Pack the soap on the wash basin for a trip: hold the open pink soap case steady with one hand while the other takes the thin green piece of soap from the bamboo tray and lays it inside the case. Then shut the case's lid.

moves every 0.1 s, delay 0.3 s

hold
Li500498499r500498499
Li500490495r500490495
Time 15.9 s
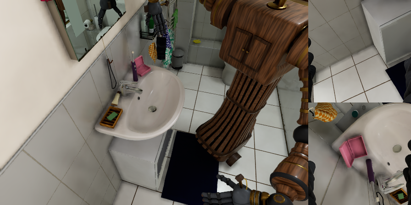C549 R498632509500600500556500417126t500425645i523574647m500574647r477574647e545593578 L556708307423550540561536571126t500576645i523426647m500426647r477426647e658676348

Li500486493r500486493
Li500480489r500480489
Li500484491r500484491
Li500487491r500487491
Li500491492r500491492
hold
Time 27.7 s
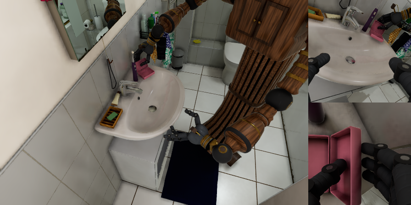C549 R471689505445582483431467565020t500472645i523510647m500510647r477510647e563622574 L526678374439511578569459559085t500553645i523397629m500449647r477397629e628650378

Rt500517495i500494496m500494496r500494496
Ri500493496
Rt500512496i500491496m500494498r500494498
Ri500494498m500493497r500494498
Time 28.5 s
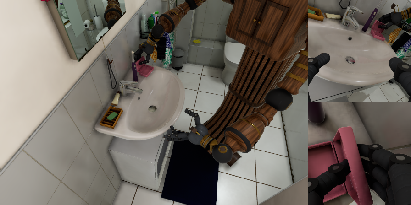C549 R471689505445582483431467565001t500483642i523502644m500502644r477501644e563622574 L526678374439511578569459559085t500553645i523397629m500449647r477397629e628650378

R505487498501497499500t500510497i500494498m500492497r500493498 L500500500499500501500
R509485496503494498500 L500501501
R513489493505490496500 L501501501498501502500
R517494488506485495500t500512495i500495498 L501501501498501502500
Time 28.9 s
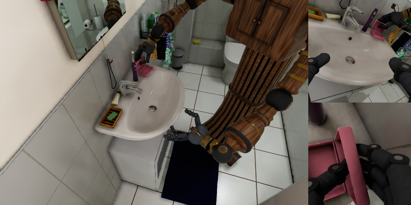C549 R472688505445582483431467564000t500482643i523501645m500500645r477500644e563621574 L526678374439511578569459559085t500553645i523397629m500449647r477397629e628650378

R521497484505482494500 L501501500498501502500
R524499475502481492500 L501502501498501503500
R526498465499480491500 L500502501498501503500
R525495456494484491500 L500502501498502503500
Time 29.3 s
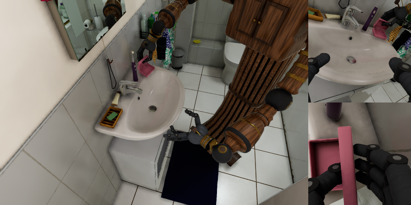C549 R477683502452585481421467551000t500482644i523500645m500499645r477498644e559614577 L526679375439511579571462560085t500553645i523397629m500449647r477397629e628650378

R521491450489489491500 L501502501497502503500
R517487447487493491500 L501503501497501503500
R513485446487495493500 L501503501497501503500
R510485445487495495500 L501502501497502504500
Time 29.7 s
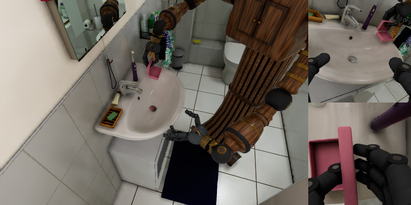C549 R488682487469590468406478528000t500482643i523500645m500499645r477498645e561624571 L526679375441511580573467559085t500553645i523397629m500449647r477397629e627650378

R508486445488494497500 L501502501498502504500
R506488444490493499500r500494497 L500502501498501503500
R505491443492491502500 L500501501498501503500
R505494442494488505500 L501501501498502503500
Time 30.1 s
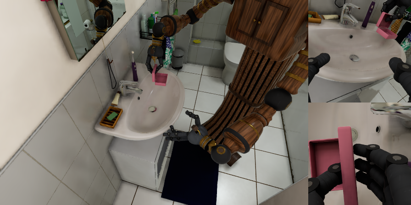C549 R494676463482584449403492521000t500482643i523500645m500499645r477498645e563641554 L526681376442512580576474559085t500553645i523397629m500449647r477397629e627649377

R505497442496487506500 L501501501498502502500
R505500442498486506500 L501501501498501502500
R505501443499486506500 L501502501498501502500
R505501447500486505500 L501502500498501502500
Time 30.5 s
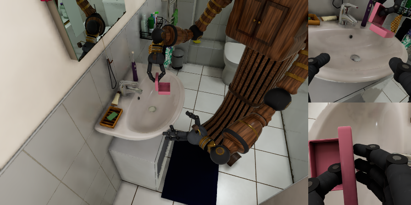C549 R497672438489577437401492508000t500482643i523500645m500499645r477498644e566655527 L527682376443512581579479558085t500553645i523397629m500449647r477397629e626649377

R505501451500487504500 L500500500
R504501457500489502500 L500501501499500502500
R503500463501490501500 L500501501499501502500
R502499470501492500500 L501501501499501501500
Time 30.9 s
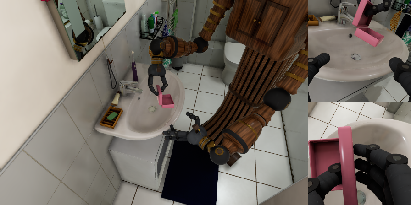C549 R499673413496575434402483487000t500482643i523500645m500499645r477498644e568657497 L527682376444512582580483557085t500553645i523397629m500449647r477397629e625649377

R501499475500494499500
R500500481500495499500 L501500501499500501500
R500499487500496500500
R500499493500498500500
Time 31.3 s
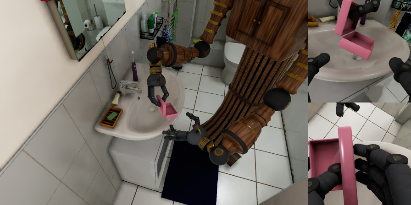C549 R500673397504576435405482473000t500482643i523500645m500499645r477498644e566653480 L527683376444512582581486557085t500553645i523397629m500449647r477397629e625648377

hold
hold
hold
hold
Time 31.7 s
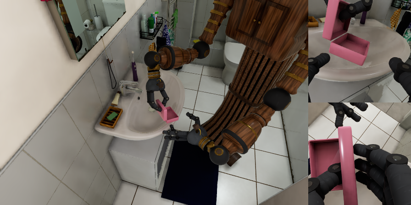C549 R500673389509576435407483466000t500482643i523500645m500499645r477498644e563650475 L527683377444512582581487557085t500553645i523397629m500449647r477397629e625648377

R501500500502498498500t500513496i500494498m500493497r500493497 L500500501t500499500m500501500
R501499499504495496500t500514495m500492496r500493496 L499501502500501501500t500495500i500502502m500507500r500502502
R500498498505493494500 L498501503t500498500i500501500m500502500r500501500
R500499498506492493500t500515494i500493497m500492496r500492496 L498501503501501502500t500496500i500501501m500505500r500501501
R500499498507491494500 L498502504t500501500i500499499m500498500r500499499
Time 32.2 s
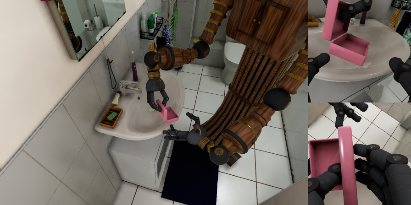C549 R500673389511576436408484465000t500482644i523500645m500499645r477498644e562649474 L527683377444512582581487557085t500552645i523397629m500449647r477397629e625648377

R500498499506492494500 L497502505501501502500
R501498499505494495500 L496501507501501502500t500501500
R501499500503496497500 L496501508501501502500
R501499500502498498500 L495501509
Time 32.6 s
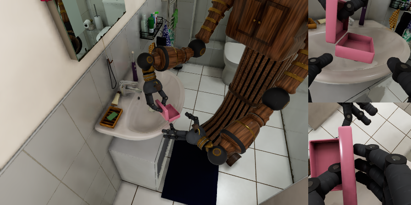C549 R501673389525580445412496454000t500482644i523499645m500498645r477498644e555643469 L526684378445510583582488556078t500550645i523398630m500454647r477398630e623647377

R501498501501499499500 L495500510500500501500
L494501511500500501500
R500500499 L494502509
L493501508
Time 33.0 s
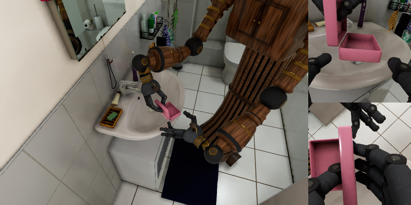C549 R501673389533581451415504448000t500482644i523499645m500498645r477498644e551639467 L524685382446508584583490554081t500551645i523397629m500452647r477397629e620646378

L494500509
R501499500 L495500509
L496500508
R500499501 L496500508
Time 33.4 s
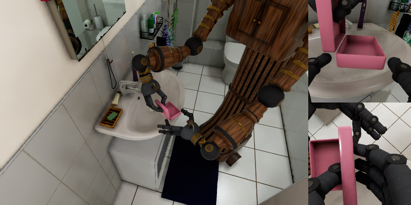C549 R501673388533581452415504448000t500482644i523499645m500498645r477498644e550638466 L521685386446507584583490554081t500551645i523397629m500452647r477397629e618646380

L496500507
L497500505
L498500503
hold
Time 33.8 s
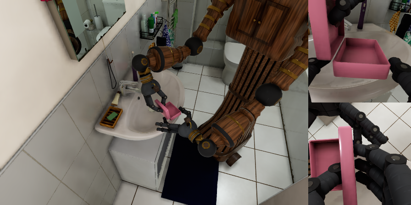C549 R501673388533581452415504448000t500482644i523499645m500498645r477498644e550639466 L519685389446507584583490554081t500551645i523397629m500452647r477397629e617645381

hold
Lt500495500m500504500
Rt500514495i500492496 Lt500487500m500512500
hold
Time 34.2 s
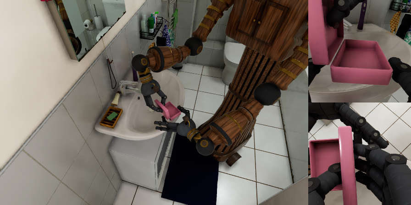C549 R501673388533581452415504448000t500482644i523499645m500498645r477498644e550639466 L518686391446507584583490554081t500551645i523397629m500452647r477397629e616645382

Lt500491500m500512500
Lt500506500m500505500
Lt500497499i500501501m500507499r500501501
Lt500488498i500505504m500517496r500505504
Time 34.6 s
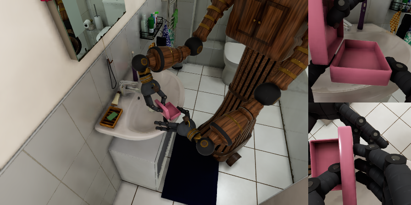C549 R501673388533581452415504448000t500482644i523499645m500498645r477498644e550639466 L518686391446507584583490554063t500542645i523397629m500461647r477397629e616645382

Lt500479497i500506505m500528493r500506505
L501499501500500501500t500479497i500506505m500529492r500506505
L501500501498500503500t500478496i500506505m500531491r500506505
R500499501 L499501500496501506500i500506505r500506505
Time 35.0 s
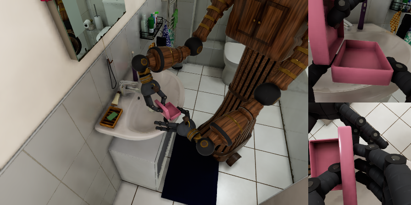C549 R501673388534581452415504447000t500482644i523499645m500498645r477497644e550639466 L518686390446507584583490554061t500542645i523400631m500464646r477400631e616645382

L499503500495502507500i500507505r500507505
L499503499495501508500i500507504r500507504
L499502499496501507500
L500500499497501505500i500506503r500506503
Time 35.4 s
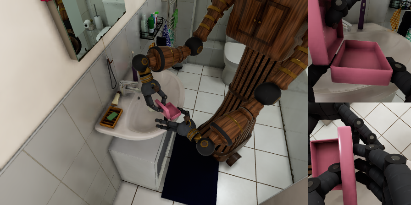C549 R501673388533581452415504448000t500481644i523499645m500498645r477498644e550639467 L518686391446507584584498554060t500541645i523406637m500464646r477406637e616645382

Li500507504r500507504
L501500500
Li500507503r500507503
R500500500
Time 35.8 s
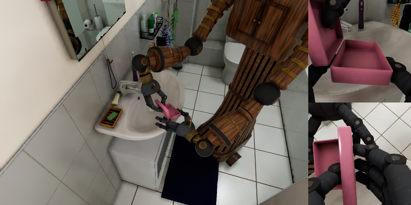C549 R501673388533581452415504448000t500481644i523499645m500498645r477497644e550639466 L518687390447507585585508552060t500541645i523414641m500464646r477414641e613643380

Rt500511496i500494497m500494497r500494497
Rt500504499i500498499m500498499r500498499
Rt500499500i500501500m500501500r500501500
Rt500498500i500502500m500502500r500502500
Rt500497500i500503500m500503500r500503500
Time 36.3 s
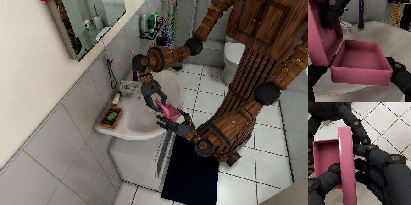C549 R501673388533581452415504448001t500480645i523500645m500499645r477498645e550639466 L518687390447507585585508552060t500541645i523422645m500464646r477422645e613643380

Rt500496500i500504500m500504500r500504500
Rt500487500i500521501m500521501r500521501
Rt500482500i500527501m500526502r500527502
Rt500486500
R501499501t500493500i500516500m500516501r500517501
Rt500501500m500509500
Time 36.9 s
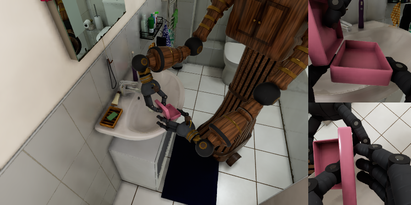C549 R501673388533581452415504448011t500476645i523505646m500505645r477504645e550639466 L518687390447507585585508552060t500541645i523422645m500464646r477422645e613643380

Rt500504500i500504500
R500499499
R498492501500499501500r500501500
R497484504500498503500
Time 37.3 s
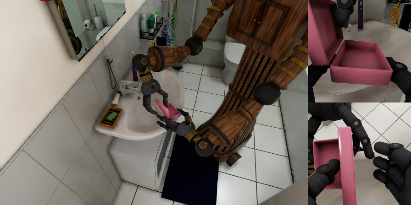C549 R501673389533581452415504448046t500463645i523528646m500527647r477527647e550639467 L518687391447507585585508552060t500541645i523422645m500464646r477422645e614643380

R498477507501495507500
R500474509502493511500
R501474510502494515500
R499477510502498518500t500504500i500496500m500496500r500496500
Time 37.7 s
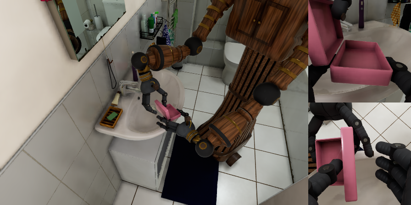C549 R500669389532582452416502446046t500467645i523531646m500531647r477531647e550638467 L518687390447507585585508552060t500541645i523422645m500464646r477422645e613643380

R490482510501507515500t500505500m500495500r500495500
R480489510498516510500t500505500i500496500m500495500r500495500
R474496509495521504500t500502500i500499500m500499500r500499500
R471501508493522500500t500507498i500496499m500496499r500496499
